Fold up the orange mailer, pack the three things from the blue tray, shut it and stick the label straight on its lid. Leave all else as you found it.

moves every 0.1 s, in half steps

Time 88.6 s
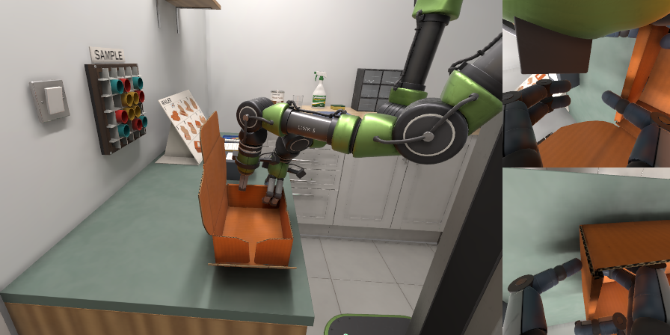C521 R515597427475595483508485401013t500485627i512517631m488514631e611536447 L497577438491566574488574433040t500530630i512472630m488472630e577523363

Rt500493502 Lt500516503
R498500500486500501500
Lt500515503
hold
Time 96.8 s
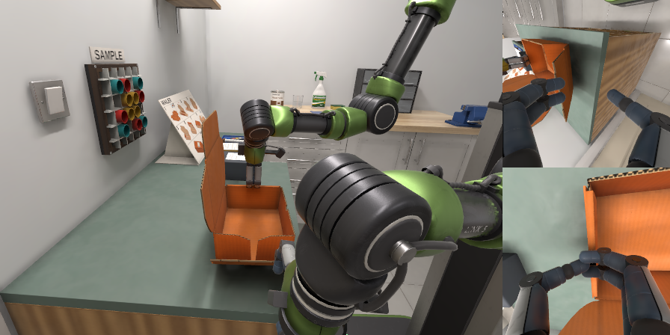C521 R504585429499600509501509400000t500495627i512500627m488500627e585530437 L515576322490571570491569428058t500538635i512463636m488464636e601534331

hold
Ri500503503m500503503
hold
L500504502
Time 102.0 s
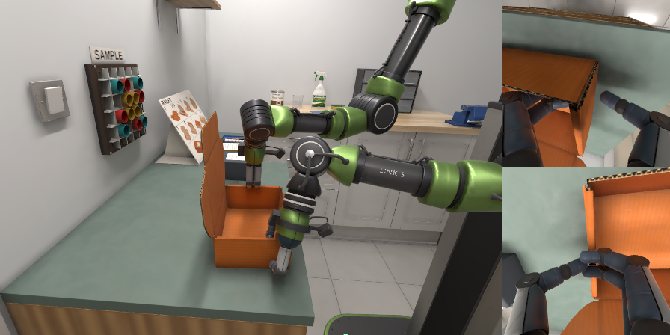C521 R504585428499600509501509400000t500493627i512501626m488501627e585529436 L515596366475593526493525403035t500526628i512472630m488475630e611536341

Lt500495498i500505498m500508498
Ri500504504 L500500498t500495499i500506499m500508498
Lt500495499i500505499m500508498
Lt500495499i500505499m500509498
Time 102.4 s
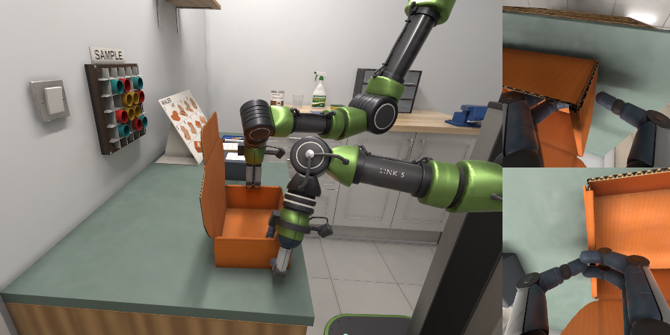C521 R504585428499600509501509400000t500493627i512501626m488501627e585529436 L515597366475593526493525403025t500520626i512477629m488480630e611536341

Lt500495499i500506499m500509498
Lt500495499i500506499m500510497
Lt500495499i500507499m500510497
L500500496502498500500t500495498i500507498m500511496
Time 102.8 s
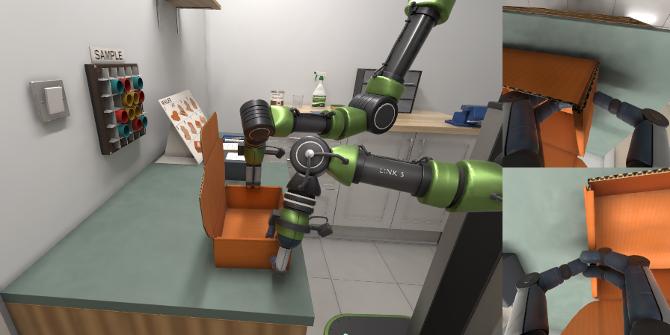C521 R504585428499600509501509400000t500493627i512501627m488501627e585529436 L515596366475593526493525403018t500516626i512480629m488482630e611536341

L500500496512498499500t500494498i500507498m500511496
Rm500504504 L500500496524498500500t500493497i500508497m500512495
L500498496532500500500m500513495
L500498496536500499500i500508496m500513494
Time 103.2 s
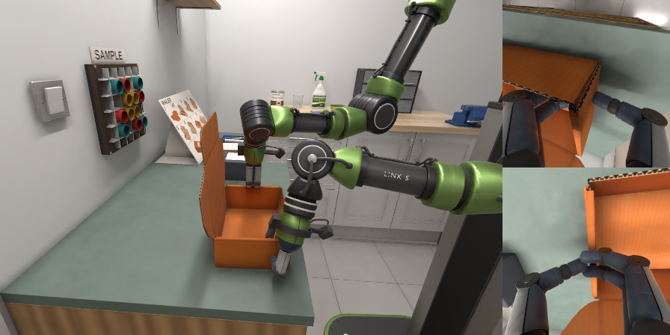C521 R504585428499600509501509400000t500493627i512501627m488501627e585529436 L515596366475591535493534406016t500515626i512481630m488483631e613536340

L500498496538500499500t500493497i500509496m500514493
L500496498538500499500m500515492
L500496498536500499500t500493497i500510495m500516491
L500498498530498500500
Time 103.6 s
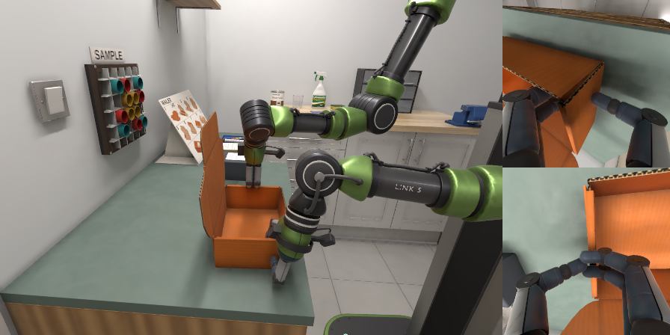C521 R504585428499600509501509400000t500493627i512501626m488501627e585529436 L515596366476582551493551414017t500515625i512480631m488482633e615536339

L500500500508498499500
L500500502484498501500
Rm500504504 L500500502464500501500t500493498i500511493m500518488
L500502502456500501500
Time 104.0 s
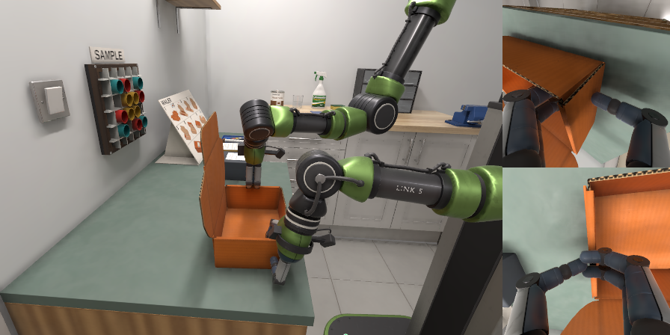C521 R504585428499600509501509400000t500493627i512501626m488501627e585529436 L515596366476584548493548413016t500515625i512481630m488482633e614536339

L500502500456498501500
L500502498462498501500i500509495m500515491
L500502498474500500500
L500502496484500501500
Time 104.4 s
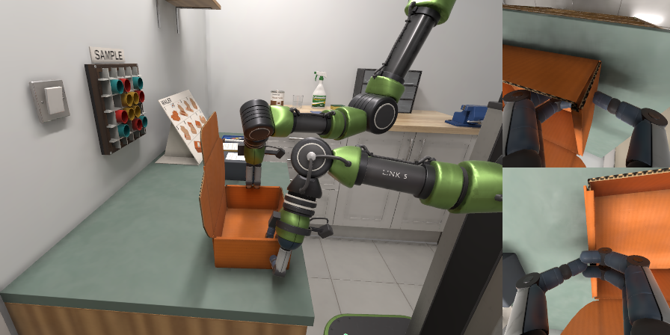C521 R504585428499600509501509400000t500493627i512501626m488501627e585529436 L515596366475592529493528404016t500516626i512482628m488484630e612536341

hold
Rt500500501m500503504 Lt500491495i500508497
hold
Rm500503503
Lt500493496i500506498m500510495
Ri500503503 Lt500498499i500502500m500504499
Lt500501500i500499500m500499500
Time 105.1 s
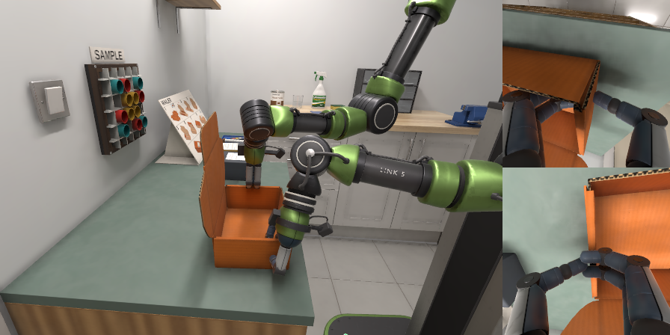C521 R504585428499600509501509400000t500493628i512501626m488501627e585529436 L515596366475593526493525403017t500516627i512481629m488483631e611536341

Rt500501500 Lt500502500i500498500m500498500
Lt500503500i500498500m500498500
hold
Ri500503504
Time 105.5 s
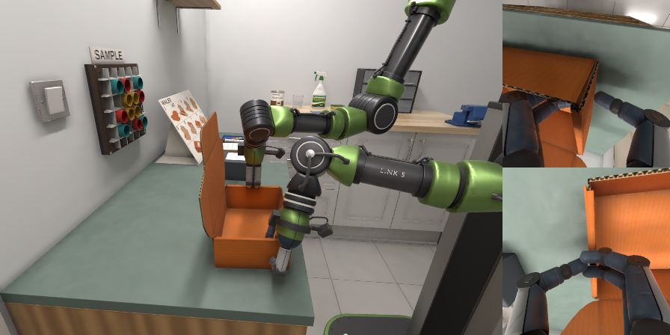C521 R504585428499600509501509400000t500493628i512501626m488501627e585529436 L515596366475593526493525403023t500519627i512479629m488480631e612536341

L500508500494500498500
L498514498484502499500m500501499
L498514498476502500500
L498508498474500500500
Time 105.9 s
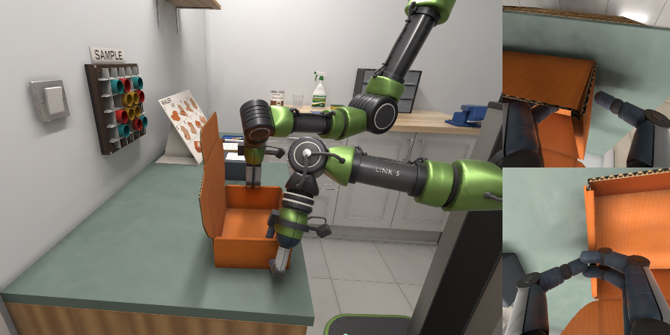C521 R504585428499600509501509400000t500493628i512501626m488501627e585529436 L514598365475595518493517402024t500519627i512477629m488479630e610536341

L500504498480500501500i500502499
L500504498488500501500i500503499m500503500
Li500504499
hold
